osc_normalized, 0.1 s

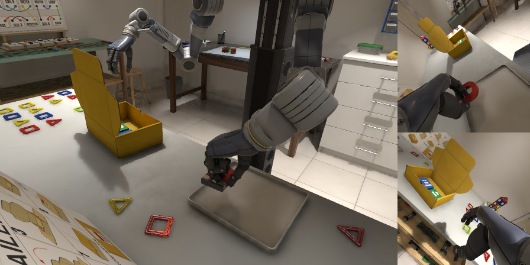R 405 -374 944, 16 4 -99, 95 26 17, 57, tips 15 11 124, 23 82 125, 6 83 125, -10 40 66, -21 39 59. L 576 311 878, 1 -1 -100, -14 99 -2, 8, tips 15 -37 124, 22 -60 125, 6 -59 125, -10 -40 59, -21 -40 53. Base. Camera 926 555 1209, -64 -60 -47, -70 72 3

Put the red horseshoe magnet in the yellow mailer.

[0.000, 0.000, 0.000, 0.000, 0.000, 0.000, -0.18, 0.000, 0.000, 0.000, 0.000, 0.000, 0.000, 0.000, 0.000, 0.000, 0.000, 0.000, 0.000, 0.000, 0.000, 0.000, 0.000, 0.000, 0.000, 0.000, 0.000, 0.000, 1.00, -0.001, 0.007, 0.006, 0.000, 0.000, 0.000, 0.000, 0.000, 0.000, 0.000, 0.000, 0.000, 0.000, 0.000, 0.000, 0.000, 0.000, 0.000]
